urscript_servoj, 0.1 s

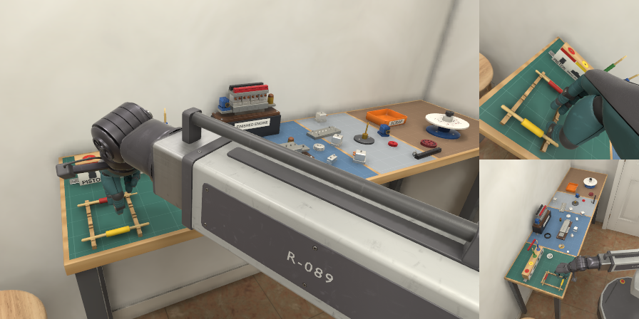R joints -43 93 39 -18 -59 30, 535 404 74, 3 0 -100, 95 31 3, 19, tips 15 30 122, 24 65 123, 6 65 123, -8 31 79, -18 32 70. Torso joints 522. Base. Camera -29 282 475, 86 -18 -48, -18 -98 4
servoj([-0.7508, 1.6282, 0.039, -0.3174, -1.0274, 0.5187])
rq_move(202)
set_thumb([0.015, 0.030, 0.122])
set_index([0.024, 0.065, 0.123])
set_middle([0.006, 0.065, 0.123])
set_ring([-0.008, 0.031, 0.079])
set_little([-0.018, 0.032, 0.070])
set_torso([0.522])
set_base([0.000, 0.000, 0.0000])

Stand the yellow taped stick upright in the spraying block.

servoj([-0.7408, 1.6017, 0.030, -0.2564, -1.0066, 0.5612])
rq_move(200)
set_index([0.024, 0.064, 0.123])
set_ring([-0.008, 0.031, 0.078])
set_little([-0.018, 0.033, 0.071])
set_base([0.000, 0.000, -0.0001])
